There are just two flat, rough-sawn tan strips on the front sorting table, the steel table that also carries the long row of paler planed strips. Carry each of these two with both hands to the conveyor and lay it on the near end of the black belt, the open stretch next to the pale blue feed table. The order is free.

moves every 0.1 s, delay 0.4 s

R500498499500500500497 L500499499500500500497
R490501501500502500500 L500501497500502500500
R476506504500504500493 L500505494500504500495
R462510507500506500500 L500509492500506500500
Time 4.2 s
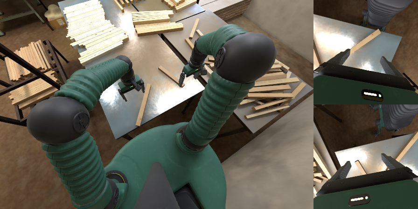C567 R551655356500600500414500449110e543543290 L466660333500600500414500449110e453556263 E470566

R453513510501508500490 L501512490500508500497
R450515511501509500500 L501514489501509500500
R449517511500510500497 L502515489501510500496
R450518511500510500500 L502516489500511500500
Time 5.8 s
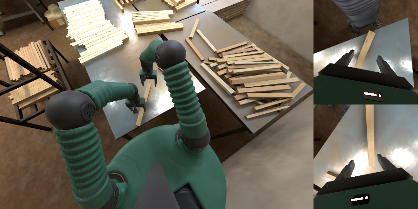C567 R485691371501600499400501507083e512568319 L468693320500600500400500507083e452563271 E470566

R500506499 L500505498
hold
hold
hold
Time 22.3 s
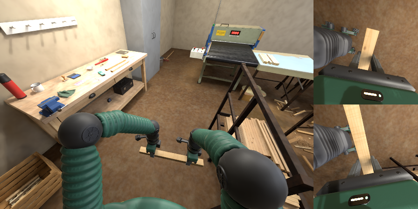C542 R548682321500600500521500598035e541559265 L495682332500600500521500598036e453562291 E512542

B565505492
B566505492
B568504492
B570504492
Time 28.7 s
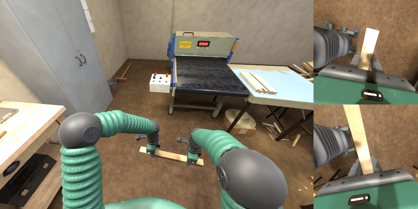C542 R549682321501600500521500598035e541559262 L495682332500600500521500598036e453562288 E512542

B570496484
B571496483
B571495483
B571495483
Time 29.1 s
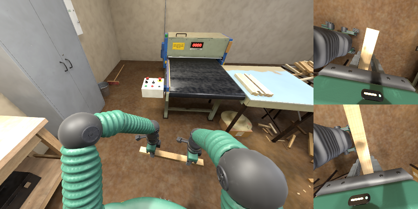C542 R549682321500600500521500598035e540559261 L495682332500600500521500598036e452562287 E512542

B571496483
B571496484
B570496484
B568496484
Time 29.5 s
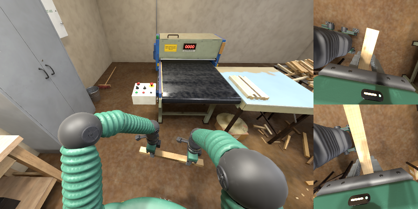C542 R549682321501600500521500598035e540559261 L495682332500600500521500598036e452561286 E512542

B566497485
B563497485
B560496485
B557496486
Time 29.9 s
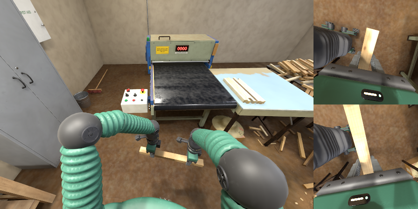C542 R548682321500600500521500598035e540559261 L495682332500600500521500598036e452561286 E512542

B554497488
B550498489
B546498489
B541498490
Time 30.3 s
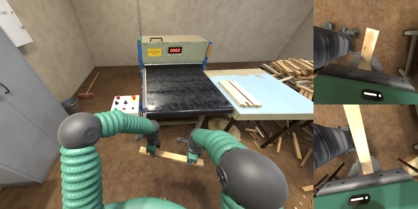C542 R549682320501600500521500598035e540558261 L495682332500600500521500598036e452561287 E512542

B536498491
B532498493
B527499494
B521499495
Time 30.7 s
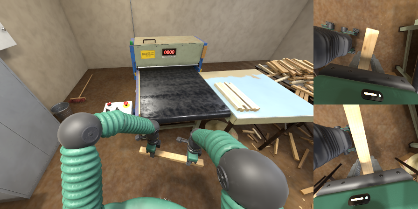C542 R548682320500600500521500598035e540558262 L495682332500600500521500598036e452561287 E512542

B515499496
B510499498
hold
B503499500
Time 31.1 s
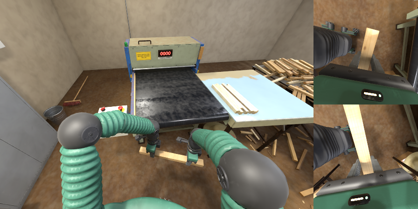C542 R548682320500600500521500598035e540558263 L495682332500600500521500598036e452561289 E512542

B508496502
B514493505
B521489507
B527486509
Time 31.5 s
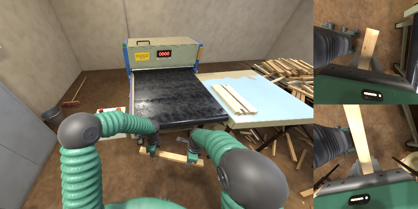C542 R548682320500600500521500598035e541558264 L495682332500600500521500598036e453561290 E512542

B533483511
B539480513
B544478514
B548476516
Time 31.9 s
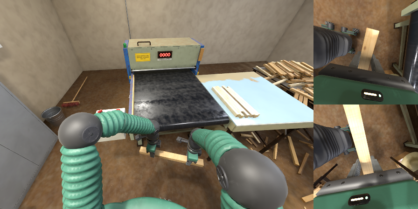C542 R549682321501600500521500598035e541559264 L496682333500600500521500598036e454562290 E512542

B552474517
B556472518
B558471519
B560470520
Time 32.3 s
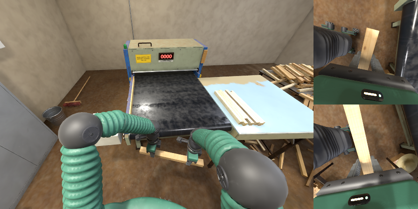C542 R549682321501600500521500598035e540559263 L495682333500600500521500598036e452562289 E512542

B562469520
B562468520
B562469520
B561470520
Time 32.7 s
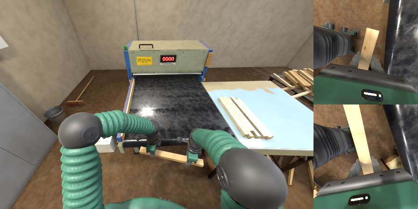C542 R548682321500600500521500598035e539559262 L495682332500600500521500598036e452562288 E512542

B560470519
B557471518
B554473518
B551475517
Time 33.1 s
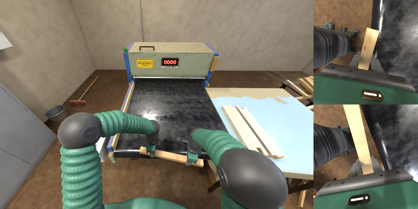C542 R548682321500600500521500598035e539559262 L495682332500600500521500598036e451561288 E512542

B546477515
B541479513
B536481512
B531484510
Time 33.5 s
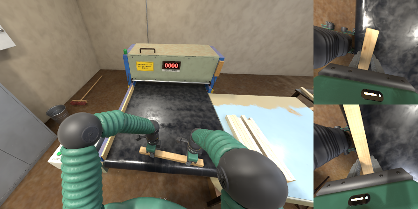C542 R548682321500600500521500598035e539559262 L494682332499600500521500598036e451561288 E512542

B525488508
B518491506
B511494504
B505497502
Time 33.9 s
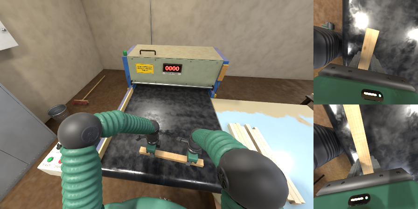C542 R548682320500600500521500598035e539558263 L494682332499600500521500598036e452561289 E512542

hold
hold
hold
hold
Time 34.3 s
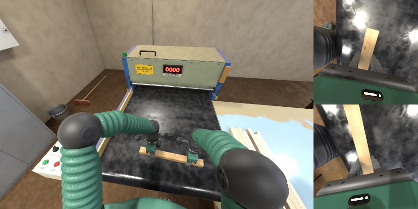C542 R548682320500600500521500598035e540558264 L494682332499600500521500598036e452561290 E512542

hold
hold
hold
R502499514 L502499513500499500500
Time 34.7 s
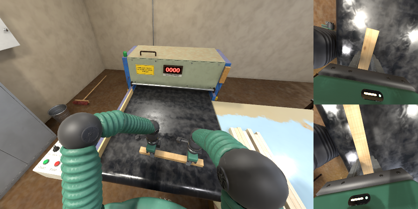C542 R548682321500600500521500598035e541559265 L495682332500600500521500598036e453561291 E512542

R505499531500499500500 L504499529500498500500
R507502545500498500500 L506502541500498500500
R507505551501497500500 L507505546500497500500
R507510550501496500500 L506509544501496499500
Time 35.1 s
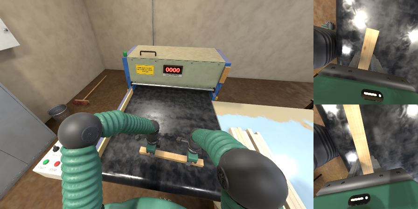C542 R548682322500600500521500598035e541559265 L495682333500600500521500598036e453561291 E512542

R507514545502496500500 L505514538501496499500
R505521534 L505521529501497499500
R504527522 L503526520
R502527511 L502527510
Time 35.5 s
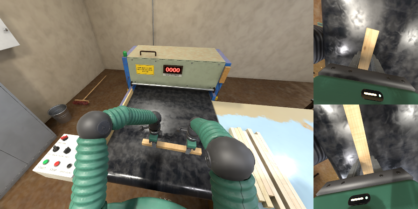C542 R551684341500600499518501598035e541567276 L497684350499600499517501598036e455570300 E512542

R501524504 L501523503
R500517500 L500517500
R500511499501500500500 L500511498
R500505499 L500504498
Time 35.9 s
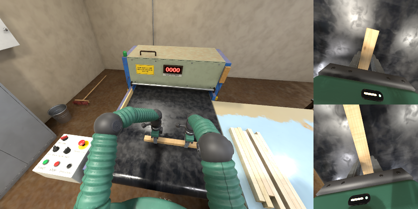C542 R553693353501600499515501599035e543581288 L499693361499600499514501599036e458582310 E512542

L500501498
hold
hold
R500502499500500500522 L500502498500500500522
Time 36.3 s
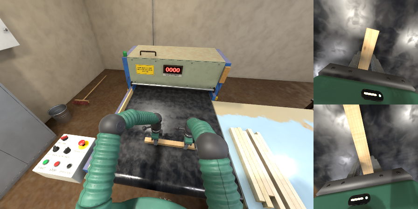C542 R553701355501600500515500599036e543586292 L499701363500600500514500599036e459587313 E512542

hold
L500500499
R500498499
hold
hold
